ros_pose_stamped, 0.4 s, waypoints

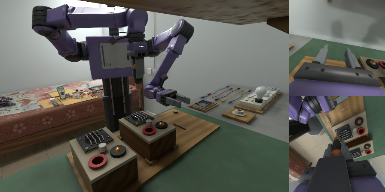R 468 20 1079, 0 0 -100, 100 9 0, 30. L 524 203 948, 94 35 -6, 35 -94 0, 54. Camera 1036 -143 1184, -90 30 -32, 32 95 -4
right_pose: {position: {x: 0.4680, y: 0.0197, z: 1.0792}, orientation: {x: -0.673, y: -0.740, z: 0.001, w: 0.001}}
right_gripper: {position: 0.0296}
left_pose: {position: {x: 0.5243, y: 0.2028, z: 0.9477}, orientation: {x: -0.716, y: -0.130, z: -0.676, w: 0.120}}
left_gripper: {position: 0.0537}

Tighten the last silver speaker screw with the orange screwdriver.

right_pose: {position: {x: 0.4715, y: 0.0218, z: 1.0797}, orientation: {x: -0.310, y: -0.951, z: 0.000, w: 0.002}}
right_gripper: {position: 0.0002}
left_pose: {position: {x: 0.5244, y: 0.2029, z: 0.9481}, orientation: {x: -0.715, y: -0.130, z: -0.676, w: 0.120}}
